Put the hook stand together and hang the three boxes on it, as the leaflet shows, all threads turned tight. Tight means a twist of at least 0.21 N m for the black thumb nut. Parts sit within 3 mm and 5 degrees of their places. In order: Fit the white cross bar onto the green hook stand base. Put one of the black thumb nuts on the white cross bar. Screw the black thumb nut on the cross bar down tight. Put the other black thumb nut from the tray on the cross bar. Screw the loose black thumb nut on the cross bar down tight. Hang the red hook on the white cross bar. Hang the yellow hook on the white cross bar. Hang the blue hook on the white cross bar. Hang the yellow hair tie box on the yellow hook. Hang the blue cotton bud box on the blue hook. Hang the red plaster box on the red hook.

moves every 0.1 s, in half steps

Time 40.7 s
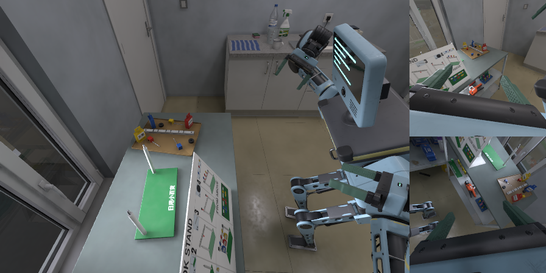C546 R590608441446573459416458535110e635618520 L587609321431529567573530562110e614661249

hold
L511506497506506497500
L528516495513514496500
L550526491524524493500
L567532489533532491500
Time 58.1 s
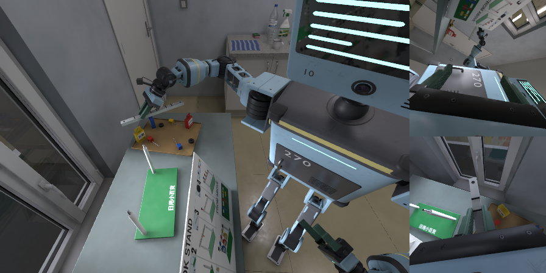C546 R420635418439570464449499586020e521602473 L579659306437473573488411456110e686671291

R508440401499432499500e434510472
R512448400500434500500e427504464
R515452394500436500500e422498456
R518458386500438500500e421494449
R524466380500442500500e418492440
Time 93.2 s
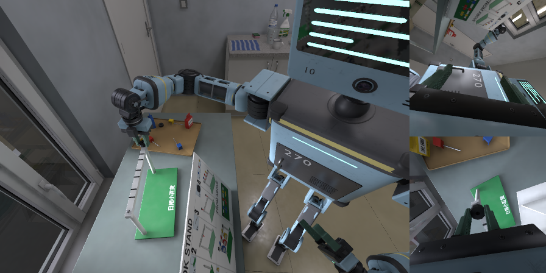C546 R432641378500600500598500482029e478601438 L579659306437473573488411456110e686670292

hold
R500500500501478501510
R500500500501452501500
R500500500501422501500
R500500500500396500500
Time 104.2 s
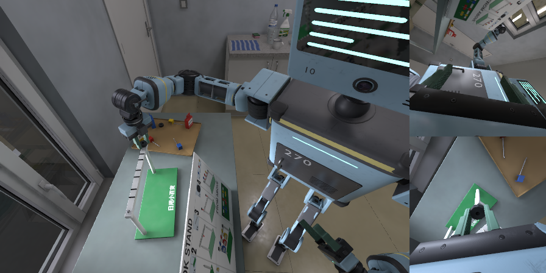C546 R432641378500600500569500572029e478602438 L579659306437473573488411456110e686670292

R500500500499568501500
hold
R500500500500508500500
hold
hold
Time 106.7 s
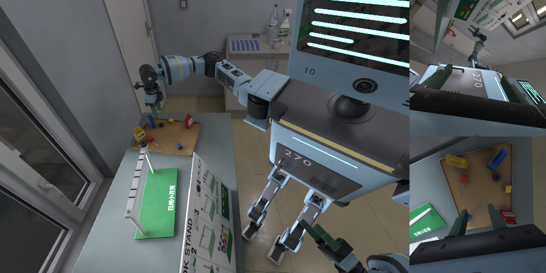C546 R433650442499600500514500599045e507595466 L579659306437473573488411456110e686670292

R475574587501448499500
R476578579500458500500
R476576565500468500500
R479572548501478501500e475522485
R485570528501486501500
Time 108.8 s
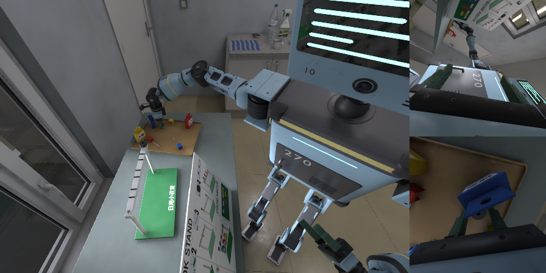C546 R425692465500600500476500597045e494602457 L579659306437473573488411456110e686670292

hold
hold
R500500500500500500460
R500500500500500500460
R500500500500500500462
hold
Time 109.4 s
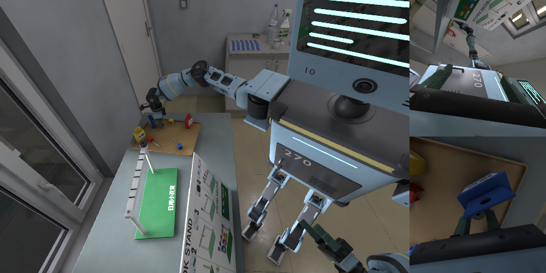C546 R425692465500600500476500597031e494602457 L579659306437473573488411456110e686670292

hold
hold
R500478500
R499452499
R499428493500496500500e525490520
R496414479500490500500e524492519
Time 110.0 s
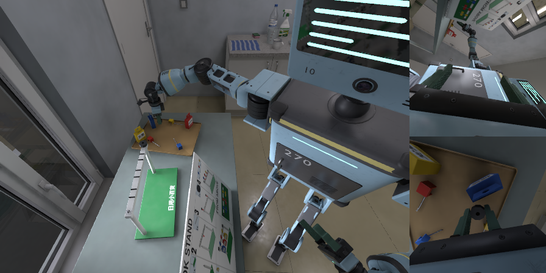C546 R425682465500600500474500597031e498601460 L579659306437473573488411456110e686670292

R488410456500480500500
R483412433501468499500
R481424413501458499500
R480436400500450500500
R481448393500442500500
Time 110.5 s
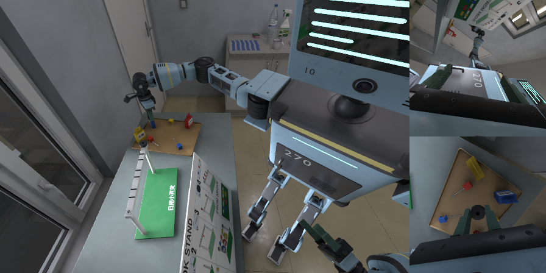C546 R420659442499600500440499580031e497598459 L579659306437473573488411456110e686670292

R484454391501432499500
R487460391501422499500
R488466392499416499500
R491472395499412499500
R495474402500412500500
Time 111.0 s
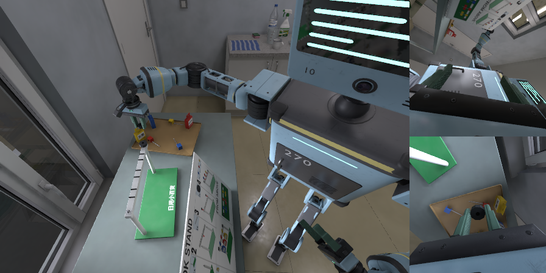C546 R417649413500600500401500515031e487599450 L579659306437473573488411456110e686670292

R497476407500410500500
R496478409500410500500
R499480409499408499500e467502454
R502482412499410499500e469498453
R502480410500410500500e470496448
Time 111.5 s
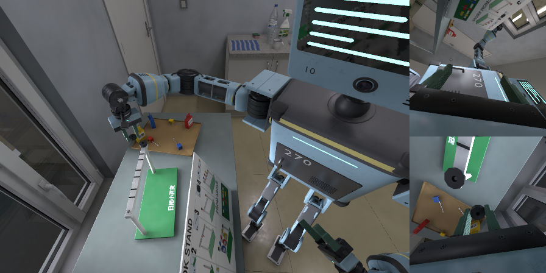C546 R417643388500600500425500434031e477600437 L579659306437473573488411456110e686670292

R504482408501408499500
R505480404501408499500
R508480398500410500500
R512480394500414500500
R514478387500416500500
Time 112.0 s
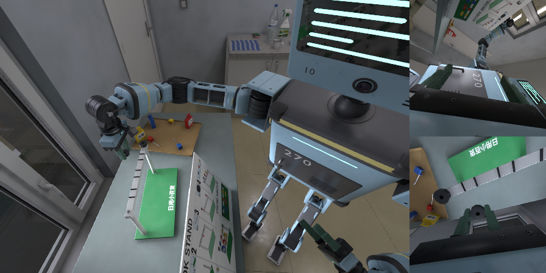C546 R419637360500600501500501400031e469600419 L579659306437473573488411456110e686670292

R515478386500424500500
R518478383500434500500
R523478385500446500500
R525478387500454500500e499476409
R525480396499464499500e505478412
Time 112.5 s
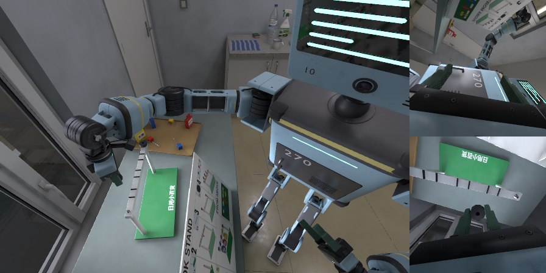C546 R425631328500600501553501415031e466596393 L579659306437473573488411456110e686670292

R526480403497472500500
R526486414500482500500
R524488424500490500500
R523496437
R518504452
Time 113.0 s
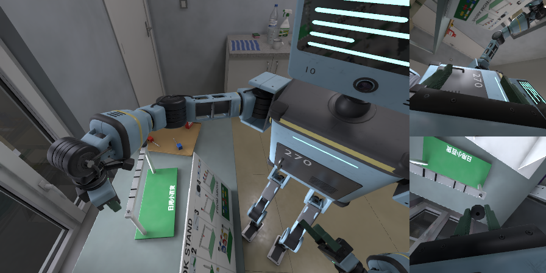C546 R431627309500600500563500422031e469592373 L579659306437473573488411456110e686670292

R509518475
R502528493
R500524500
R499514501
R500506500
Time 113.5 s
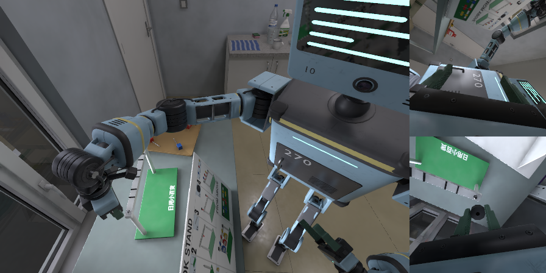C546 R432633305500600500563500422031e470595371 L579659306437473573488411456110e686670292

hold
hold
hold
R507506507
R515514513
R515516516
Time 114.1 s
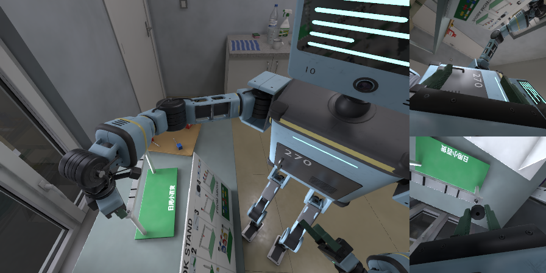C546 R434634307500600500563500422031e469596374 L579659306437473573488411456110e686670292

R512512513500498500500
R510508507
R506506503500500500500
R501506501
R500510500
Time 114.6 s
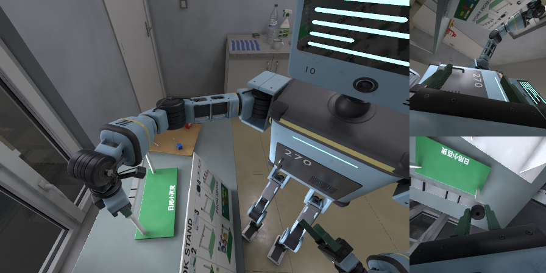C546 R436637309500600500563500422031e468598377 L579659306437473573488411456110e686670292

R500512500
R500512500
R500510500
R500510500
hold
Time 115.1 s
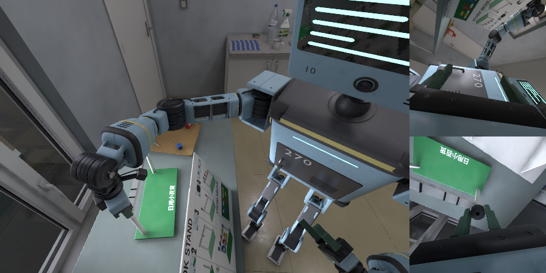C546 R436640309500600500563500422031e468599378 L579659306437473573488411456110e686670292

hold
hold
R499506499501514501500
R499506499500532500500
R499506499500558500500
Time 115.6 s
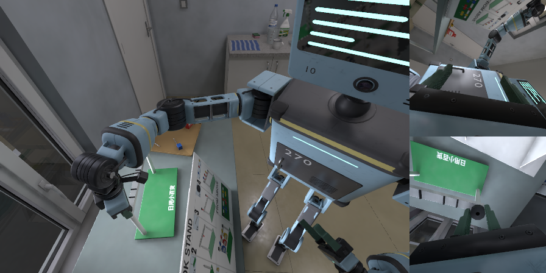C546 R436640309500600500549500413031e468599378 L579659306437473573488411456110e686670292

R499506499501584501500
R499506499500602500500
R499506499499612501500
R499504499501618501500
R497504497500618500500
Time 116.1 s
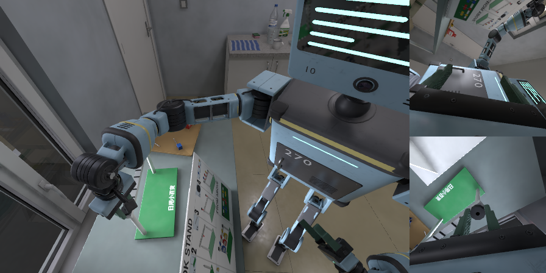C546 R436640309500600500453500412031e468600377 L579659306437473573488411456110e686670292

R497504497499618501500
R497504497499618501500
R497504497499618501500
R497504497500618503500
R496504498500618503500
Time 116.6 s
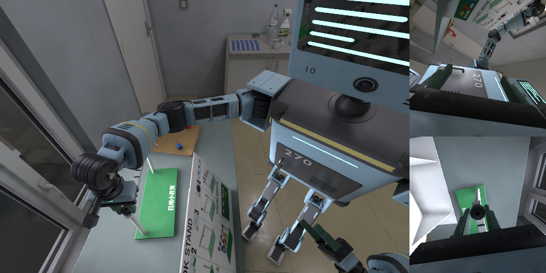C546 R436640309500600501400500491031e468601377 L579659306437473573488411456110e686670292

R496504498499618501500e499498501
R496504498499618501500
R496504498500618503500
R496504498500618503500
R494504500500618503500
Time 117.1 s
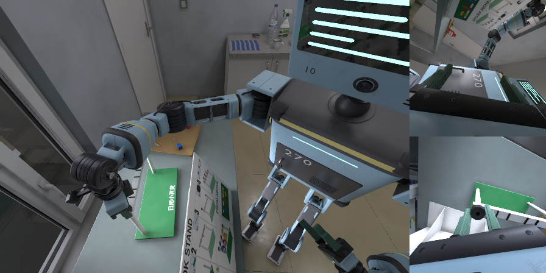C546 R436640309500600500457500590031e468602377 L579659306437473573488411456110e686670292

R494504500501618501500
R494504500501618501500
R494504500501618501500
R496504501501618501500
R496502501501620501500
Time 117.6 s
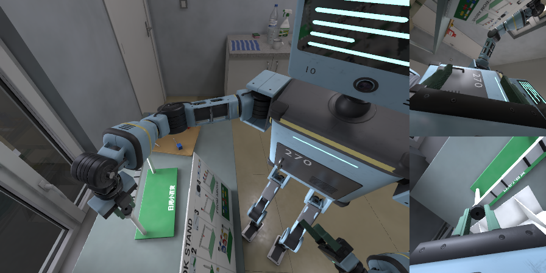C546 R436640309500600500552500586031e468603377 L579659306437473573488411456110e686670292

R496502501501620501500
R496502501501618501500
R496502501501610501500
R496498501501568501500
R496496501501526501500
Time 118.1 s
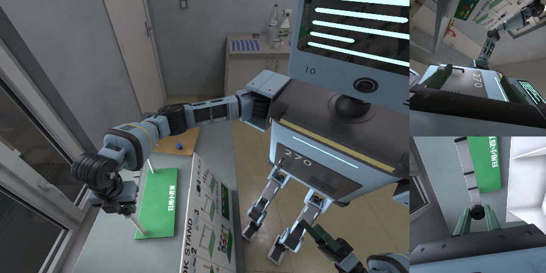C546 R436640309500600500600500506031e468604376 L579659306437473573488411456110e686670292

R496494501
hold
hold
R499496501500500500510
R500498500500496500508
R500500497501478501500
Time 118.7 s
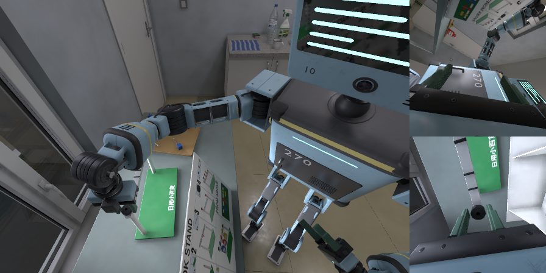C546 R436639309500600500600500506039e468604377 L579659306437473573488411456110e686670292

R502502496501454501500e500488500
R500500497500422500500e498478504
R500500500500396500500
R499500501500388500500
R500500500501384499500
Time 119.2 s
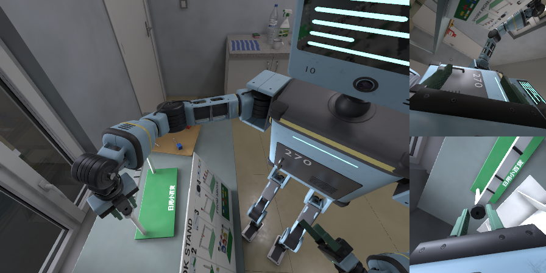C546 R436640308499600500568501574039e468601377 L579659306437473573488411456110e686670292

R500500500501382499500
R500500500500384500500
R499500501500384500500
R500500500500384500500
R500500500500386500500
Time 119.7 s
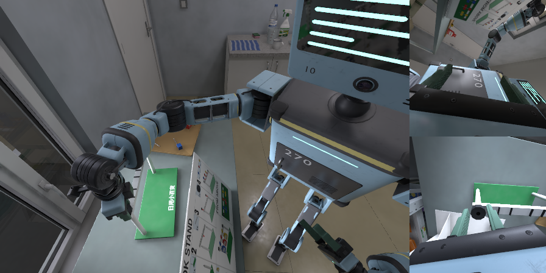C546 R436640308499600500465499593039e468600377 L579659306437473573488411456110e686670292

R500500500500384500500
R500500500501382499500
R500500500501382499500
R501500499500384500500
R500500500500384500500
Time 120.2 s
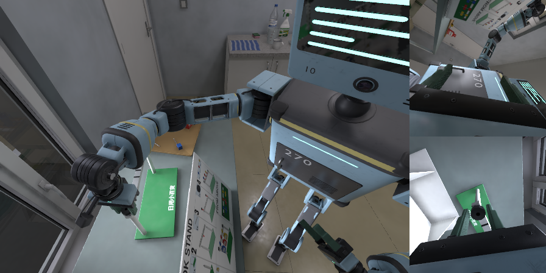C546 R436640308499600500401499510039e468600377 L579659306437473573488411456110e686670292

R500500500500384500500
R500500500501382499500
R500500500501384499500
R500500500500384500500
R500500500500384500500
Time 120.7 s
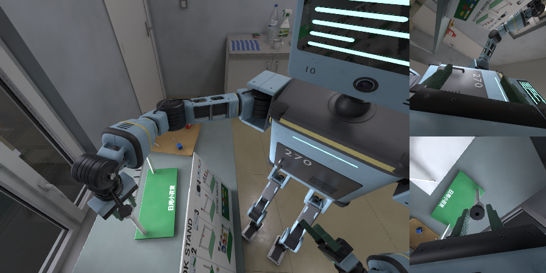C546 R436640308499600500455500410039e468599377 L579659306437473573488411456110e686670292

R500498500500382500500
R500498500501384499500
R500500500501384499500
R500502500500382500500
R500502500500392500500
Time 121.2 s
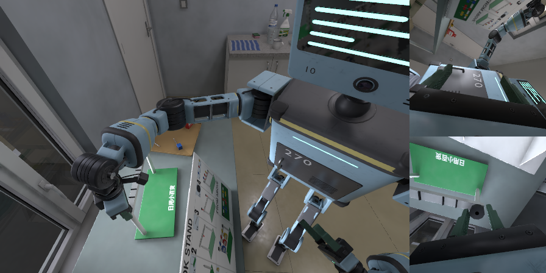C546 R436640309499600500560501420039e468599378 L579659306437473573488411456110e686670292

R500500500501434499500
R501500499500476500500
R500500500500496500500
hold
hold
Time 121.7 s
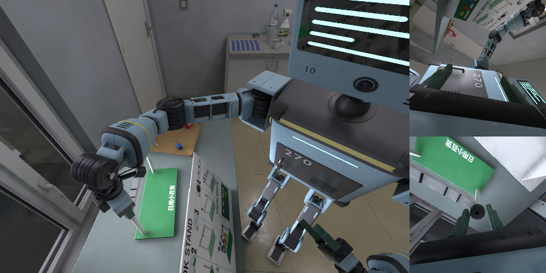C546 R436640309499600500574501433039e468599378 L579659306437473573488411456110e686670292

R500500500500522500461
R500500500500550500500
R500500500500580500500
R501500499500604500500
R501500499499614501500e499496501
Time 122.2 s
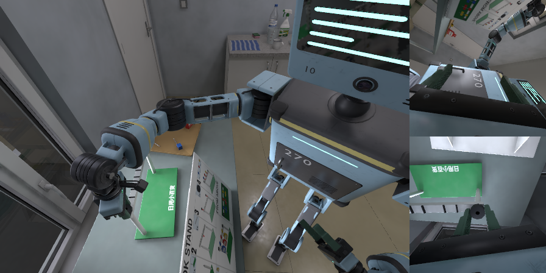C546 R436640309499600501516501401030e468599377 L579659306437473573488411456110e686670292

R501500499499614501500
R501500499500616500500
R502500496500616500500
R502500496499616501500
R502500496499616501500
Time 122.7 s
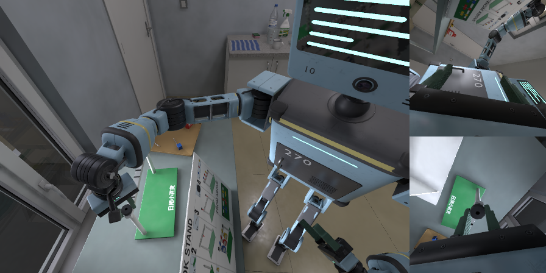C546 R436640309499600501426500432030e468599377 L579659306437473573488411456110e686670292

R502500496499616501500
R502500496499616501500
R499500496499618501500
R499500496499616501500
R499500496500616503500
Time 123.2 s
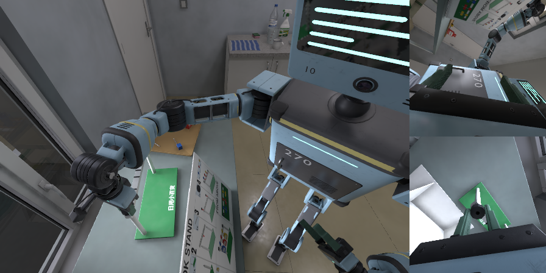C546 R436640309500600501411500545030e468600377 L579659306437473573488411456110e686670292

R499500496500616503500
R499500496500616503500
R499500496500616503500e501496504
R497500497500616503500
R497500497500616503500
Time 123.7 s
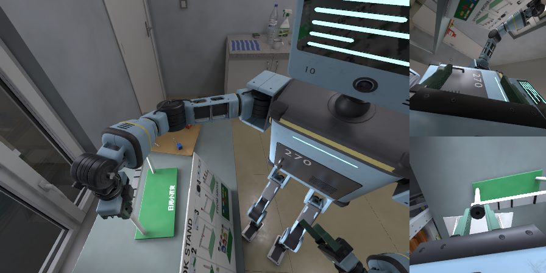C546 R436640309500600500500500600030e468600377 L579659306437473573488411456110e686670292

R497500497500618503500
R497500497500618503500
R499500499500616503500
R499500499499616501500
R499500499500616500500
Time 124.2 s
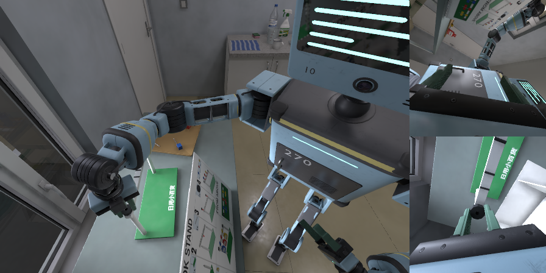C546 R436640309499600500589500545030e468602377 L579659306437473573488411456110e686670292

R499500499500608500500
R499500499499568501500
R499500499499524501500
hold
hold
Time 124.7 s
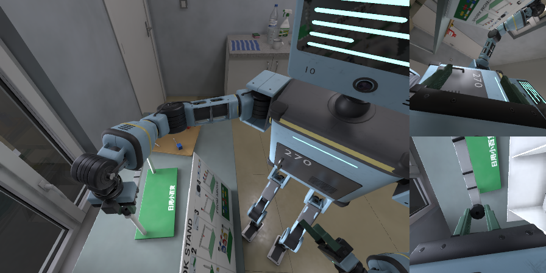C546 R436640308500600500600500505030e468602377 L579659306437473573488411456110e686670292

R500500500500478500510
R500500500500452500509
R499500499500420500500
R500500500500396500500
R500500500500388500500
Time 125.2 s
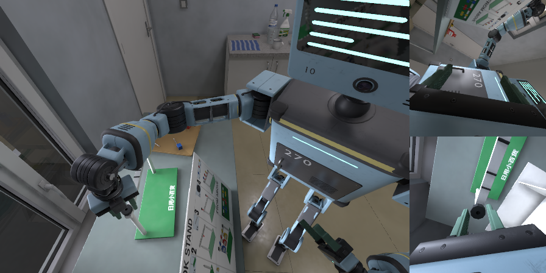C546 R436640308500600501582500558039e468602377 L579659306437473573488411456110e686670292

R500500500500384500500
R500500500500382500500
R500500500500384500500
R500500500500384500500
R500500500500382500500
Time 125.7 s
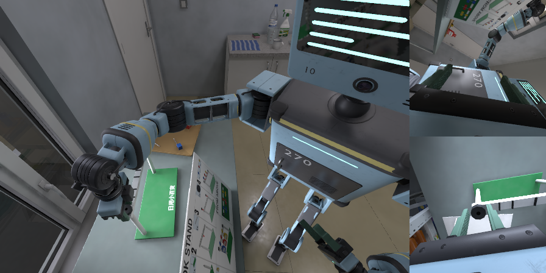C546 R436640308499600500475499597039e468601377 L579659306437473573488411456110e686670292

R500500500500382500500
R500500500501384499500
R500500500501384499500
R500500500500384500500
R500500500500382500500
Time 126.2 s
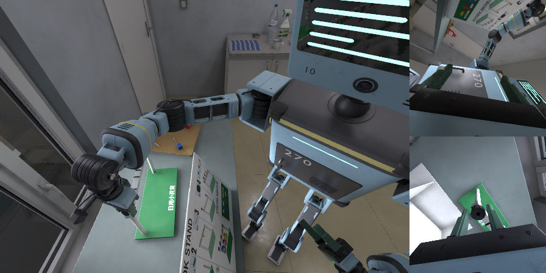C546 R436640308499600500402499521039e468600377 L579659306437473573488411456110e686670292

R500500500500384500500
R500500500501384499500
R500500500501382499500
R500500500500384500500
R500500500500384500500
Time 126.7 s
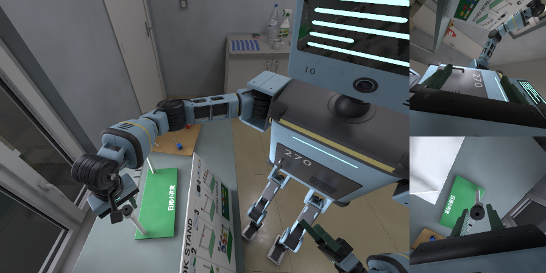C546 R436640308499600500437500423039e468600377 L579659306437473573488411456110e686670292

R500500500501384499500
R500500500501382499500
R500500500500382500500
R500500500500384500500
R500500500501384499500
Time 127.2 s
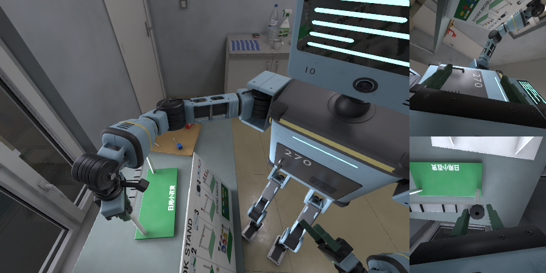C546 R436640309499600500541501409039e468599378 L579659306437473573488411456110e686670292

R500500500501390499500
R500500500500432500500
R500500500500476500500
hold
hold
